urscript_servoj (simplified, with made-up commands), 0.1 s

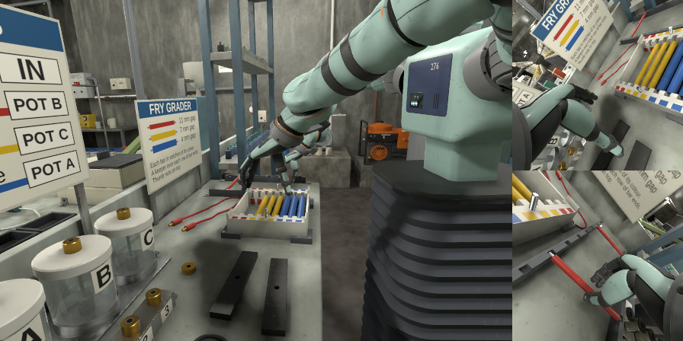R joints 67 73 -101 125 40 -71 127, 403 -268 921, 0 1 -100, 99 -16 0, 19, tips 13 23 105, 18 56 106, 4 55 105. L joints 90 72 -100 117 -131 42 -138, 472 185 1045, 0 0 -100, -88 48 0, 81, tips 13 10 103, 18 -89 104, 3 -90 105. Torso joints 348. Base. Camera 460 731 1229, 6 -96 -26, -100 -5 -4
right: servoj([1.1715, 1.2702, -1.7656, 2.1856, 0.7002, -1.2348, 2.2138])
right: rq_move(193)
right: set_thumb([0.013, 0.023, 0.105])
right: set_index([0.018, 0.056, 0.106])
right: set_middle([0.004, 0.055, 0.105])
left: servoj([1.5654, 1.2588, -1.7424, 2.0416, -2.2892, 0.7418, -2.4064])
left: rq_move(0)
left: set_thumb([0.013, 0.010, 0.103])
left: set_index([0.018, -0.089, 0.104])
left: set_middle([0.003, -0.090, 0.105])
set_torso([0.348])
set_base([0.000, 0.000, 0.0000])

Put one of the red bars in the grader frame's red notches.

right: servoj([1.1418, 1.2497, -1.7649, 2.1606, 0.6662, -1.2284, 2.2253])
right: rq_move(194)
left: servoj([1.5654, 1.2595, -1.7423, 2.0429, -2.2903, 0.7422, -2.4056])
set_base([0.000, 0.000, 0.0001])
